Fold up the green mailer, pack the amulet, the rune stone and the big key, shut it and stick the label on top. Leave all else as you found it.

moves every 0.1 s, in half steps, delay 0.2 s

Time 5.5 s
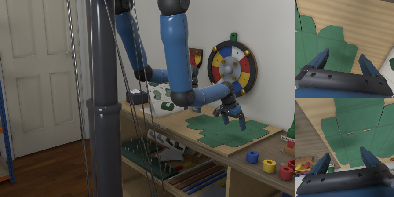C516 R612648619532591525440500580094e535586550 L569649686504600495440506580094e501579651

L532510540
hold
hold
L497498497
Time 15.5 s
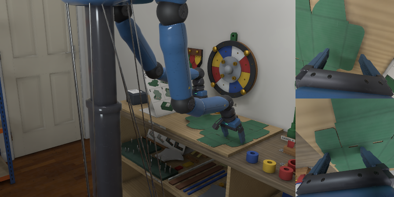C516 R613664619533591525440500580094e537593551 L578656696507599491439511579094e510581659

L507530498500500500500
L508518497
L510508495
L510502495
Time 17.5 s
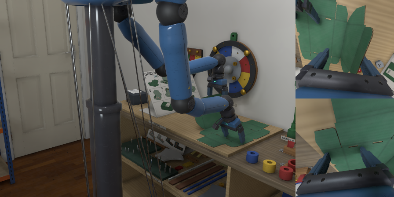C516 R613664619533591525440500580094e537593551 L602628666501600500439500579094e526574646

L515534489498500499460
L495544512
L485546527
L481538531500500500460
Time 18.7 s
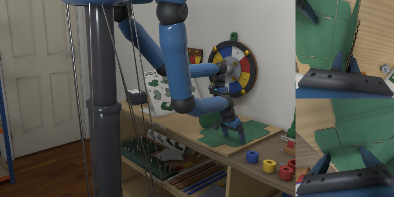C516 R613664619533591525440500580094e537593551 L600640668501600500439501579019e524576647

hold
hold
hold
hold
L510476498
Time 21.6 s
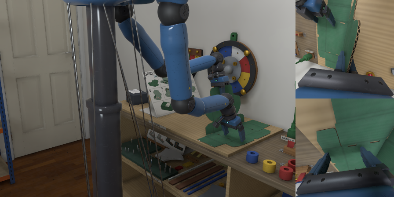C516 R613658619532591525439500579094e535594550 L604627665517596478442528577006e519578651

R498440499535496530460 L511436481
R501450498543496536500 L513434482502508501500
R503454500540498534460 L508448488499520502500
R502470501524498521460 L498474496502536501500
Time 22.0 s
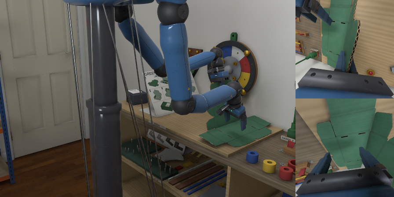C516 R612643619515588545441471575074e537594548 L605616662516596478444527578006e522576650

R499490502509500508460 L489500501504548501500
R499500502502500501460 L485516493509554502500
R497500500498500499469 L487524484515556505500
R498500499 L488528477519554503500
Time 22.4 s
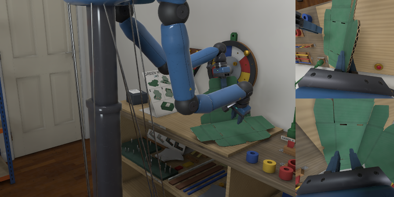C516 R613639619506583555443458571017e539593548 L604614661507597477473524593006e525574650

L487528476518554500500
L485530474518554500500
L481528473518554497500
L476526472517554496500
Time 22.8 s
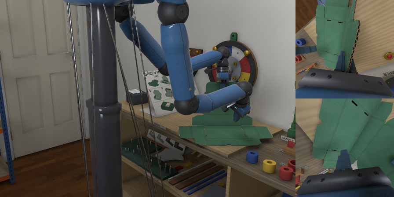C516 R613639619507584554443458571000e539593548 L601621656498599490514510598006e525575645

L473522469512554495500
L473514469507556495500
L472506471504556498500
L476502469500552500500
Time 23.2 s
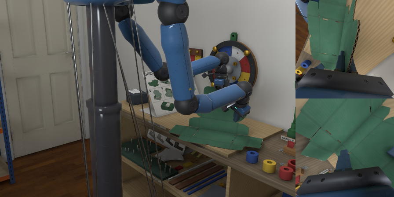C516 R613639619507584554443458571000e539593548 L596625649500600500554500584006e518581639

L480502468499546502500
L488502480500528500500
hold
hold
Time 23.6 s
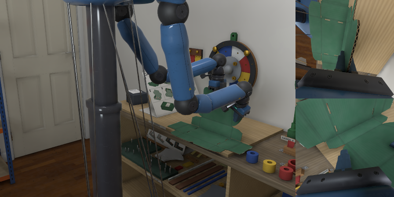C516 R612639619506584554443458571000e539593548 L592626644501600501577499564006e514584636

hold
L498500499499502502514
hold
hold
hold
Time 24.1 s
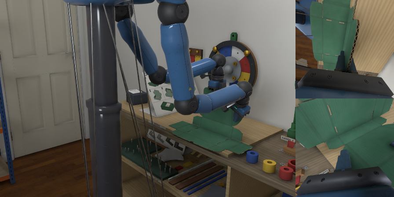C516 R613639619506584554443458571000e539593548 L592626643501600501577499563013e513584636

hold
hold
L508500506500500500540
L520500517500500500540
L527492523500500500540
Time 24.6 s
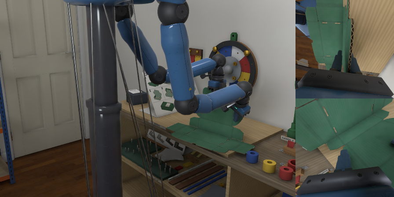C516 R613639619507584554443458571000e539593548 L592626643500600500578500563027e514583637

L527476523500500500540
R481510492 L520454517500500497531
R444526479 L512430510501500493500
R421536469500498500500 L505414504501500483500
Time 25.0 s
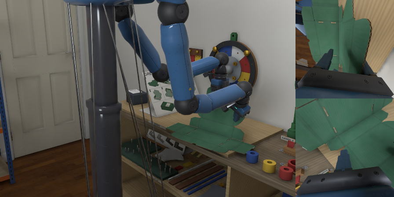C516 R612639619507584554443458571000e537594547 L597622648500600500578500563085e520580639

R414536466 L502408501503500471500
R412536467 L479432497501488464500
R415538467502498501500 L439470488496464462500
R417540468 L416500481491448471500
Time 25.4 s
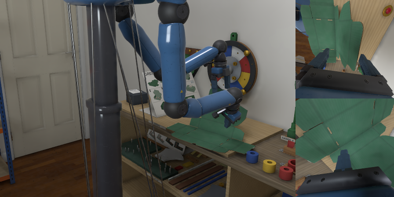C516 R596647612506584554443458571000e521595538 L598604649517599502576486563094e515583639

R414540469500498500500 L415516480486442486500
R415538467 L432534484482442500500
R416538466 L457556489482442511500
R418540467500498500500 L477576493485442521500
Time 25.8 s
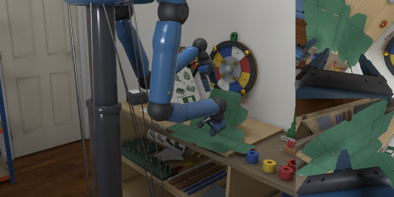C516 R577656605505584554442458570000e506593528 L581604646532595504543481588094e494592635

R419542468 L491592498488442527500
R437532475 L498598499490442521500
R471514488 L500598500495442506500
L499598502500440494500
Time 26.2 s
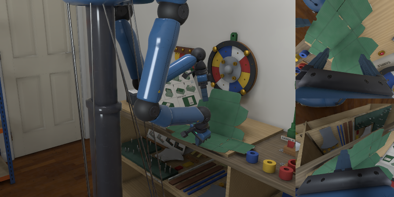C516 R559664598505584554441458569000e497588517 L577622644515599505502495600094e494592635

R500498500 L497598500501440490500
L498598499501442490500
L500598500499442489500
L502574501499454492500
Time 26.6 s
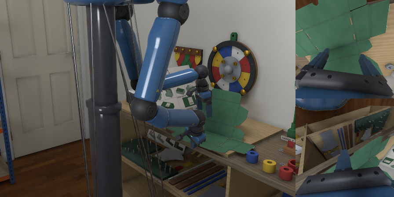C516 R557665597505584554441458569000e497588516 L577644644514598511457496590094e489593633

R500500500 L500534500
L501504498500496497500
L500498500
hold
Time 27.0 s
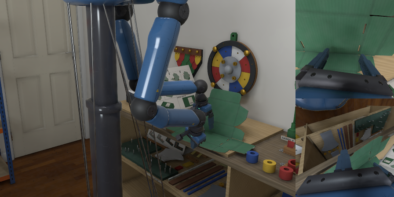C516 R557665597505584554441458569000e497588516 L577657644515598514435499576094e488593633

hold
hold
hold
hold
L497498497
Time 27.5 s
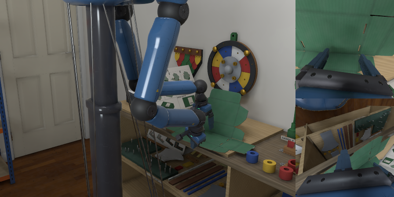C516 R557665597505584554441458569000e497588516 L577657644516598514435499576094e488593633

L497496497
hold
hold
R515500479500486500500 L493500486500486500500
R528502461502476501500 L488502474499476502500
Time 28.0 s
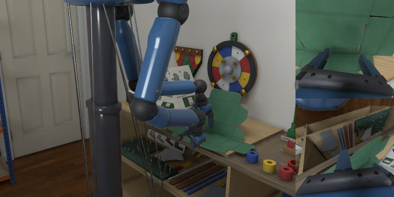C516 R557665597505584554441458569000e497588516 L577656644516598514435499576094e488593633

R522500471502482501500 L490502481499484502500
hold
hold
R500500500
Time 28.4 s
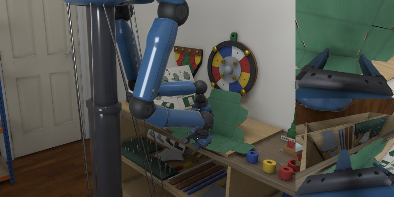C516 R561665591498583555433457561000e495589525 L575657641513598515427499568094e487593632

hold
hold
L500532500
R502502501 L502560501503498500500
R508514509 L500556500
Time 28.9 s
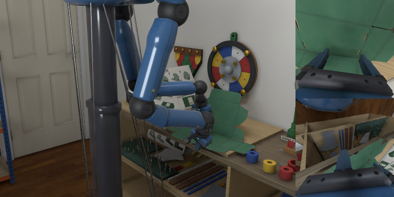C516 R561665591498583555433458561000e495589525 L575657641514598515427499568094e488593632

R514526514 L501536498
R518532518 L499526502
R518530518 L499526502500500503500
R517518514
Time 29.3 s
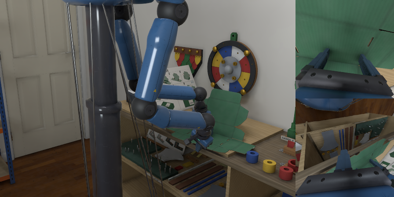C516 R562669593498583555433458561000e500591526 L575665640515598516426500568093e489593632

R512502508
R509484505
R508470506
R512460510
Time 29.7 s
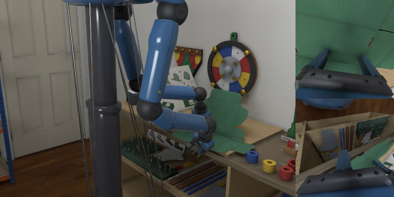C516 R565671596498583555433458561000e502592527 L575665641514598516426500568093e489593632

R518452516
R531448529
R540452542
R550464553501502498500 L497526500
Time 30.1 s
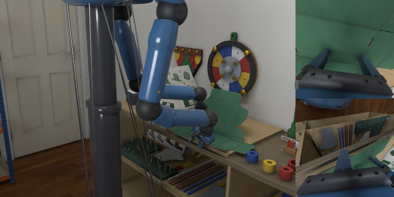C516 R566662597497584554433458562000e503592527 L575665640514598516426500568093e489593632

R556482558
R557506556
R552520553
R534516534
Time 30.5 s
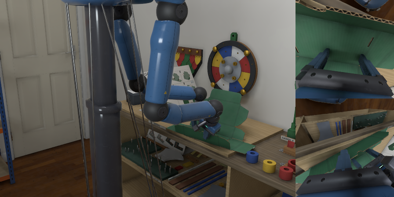C516 R575656607498584555434458562000e514594532 L575665640515598516426500567093e489593632

R518504510
R508490472
R506484437
R508492420
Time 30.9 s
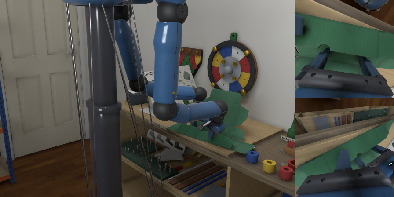C516 R580658611498584555434458562000e516595534 L575665640514598516426500567093e489593632

R513502417497500500540
R528506421484498497540
R542506426470496493540
R553504432461494490540
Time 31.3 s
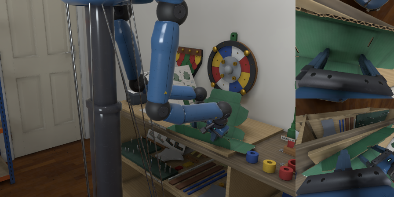C516 R582657594498585553433459562000e510594534 L575665640514598516426500567093e489593632

R556504432457494489540
R556504432457496489540
R552504436461496490540
R534502460474496494540
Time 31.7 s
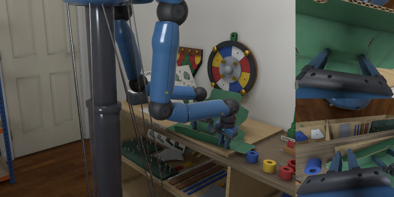C516 R592657579504596528428483568036e516595537 L575665640514598516426500567093e489593632

R514502486488498498536
hold
hold
hold
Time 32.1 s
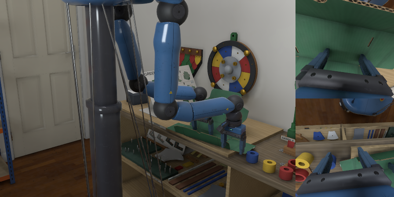C516 R597657571507599513427497568093e518595537 L575665640514598516426500567093e489593632

hold
hold
R506504502
R509504502
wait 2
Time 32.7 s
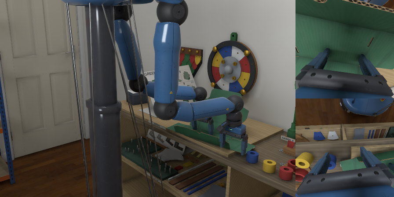C516 R598657572507599513427497568094e519595538 L575665640514598516426500567093e489593632

R529512525
R554516551
R554500569501498498500
R536484575503500497500
